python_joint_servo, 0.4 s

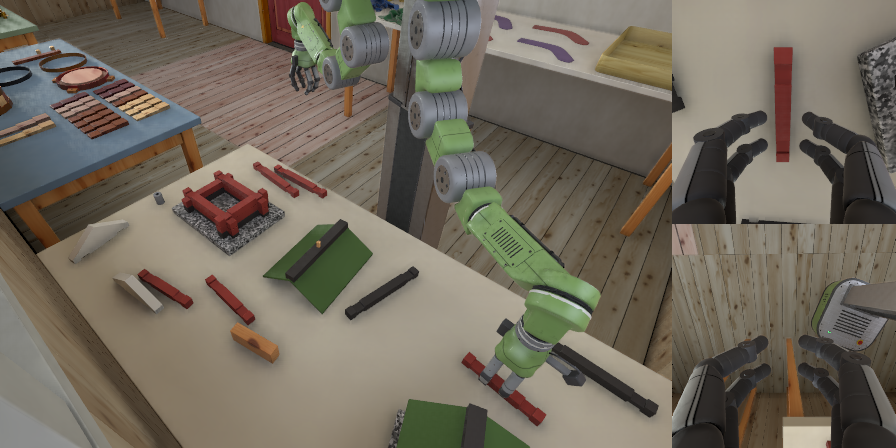R joints 92 -48 83 76 123 145 -80, 69 -496 110, 0 0 -100, -34 94 0, 33, tips 19 -25 146, 18 24 146, -18 24 147, -18 -24 147. L joints 72 17 43 39 137 124 -104, 238 689 55, 0 -2 -100, 98 20 -1, 38, tips 18 27 146, 18 -27 146, -18 -27 147, -18 27 147. Torso joints 730. Base. Camera 670 801 756, -36 -62 -70, -87 49 0
right.servo_j([1.612, -0.836, 1.457, 1.320, 2.140, 2.527, -1.396])
right.gripper.move(0.033)
right.move_thumb(0.019, -0.025, 0.146)
right.move_index(0.018, 0.024, 0.146)
right.move_middle(-0.018, 0.024, 0.147)
right.move_ring(-0.018, -0.024, 0.147)
left.servo_j([1.261, 0.292, 0.749, 0.680, 2.393, 2.156, -1.812])
left.gripper.move(0.038)
left.move_thumb(0.018, 0.027, 0.146)
left.move_index(0.018, -0.027, 0.146)
left.move_middle(-0.018, -0.027, 0.147)
left.move_ring(-0.018, 0.027, 0.147)
torso.move(0.730)
base.move(0.000, 0.000, 0.000)

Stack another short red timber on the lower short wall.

right.servo_j([1.611, -0.836, 1.456, 1.323, 2.140, 2.525, -1.395])
left.servo_j([1.278, 0.321, 0.711, 0.678, 2.421, 2.110, -1.784])
